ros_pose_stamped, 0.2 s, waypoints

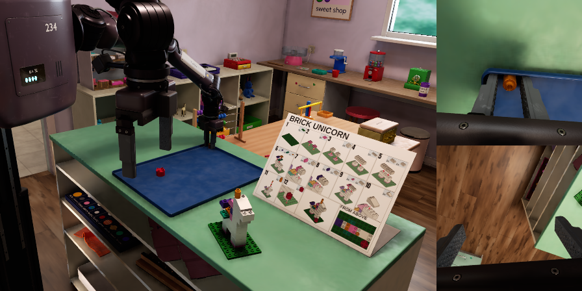R 488 -152 377, 0 0 -100, 0 100 0, 110. L 265 746 20, 0 0 -100, 89 -46 0, 28. Base. Camera 786 -667 644, -30 87 -38, 94 34 5
right_pose: {position: {x: 0.4883, y: -0.1525, z: 0.3775}, orientation: {x: 0.000, y: -1.000, z: 0.001, w: 0.001}}
right_gripper: {position: 0.1100}
left_pose: {position: {x: 0.2649, y: 0.7462, z: 0.0198}, orientation: {x: 0.854, y: 0.521, z: -0.002, w: 0.002}}
left_gripper: {position: 0.0275}
base: {forward: 0.0000, left: 0.0000, turn_left: 0.000}

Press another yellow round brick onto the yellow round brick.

right_pose: {position: {x: 0.4885, y: -0.1524, z: 0.3774}, orientation: {x: 0.000, y: -1.000, z: 0.001, w: 0.002}}
left_pose: {position: {x: 0.2647, y: 0.7463, z: 0.0197}, orientation: {x: 0.854, y: 0.520, z: -0.002, w: 0.002}}
left_gripper: {position: 0.0000}
base: {forward: 0.0000, left: -0.0001, turn_left: 0.000}
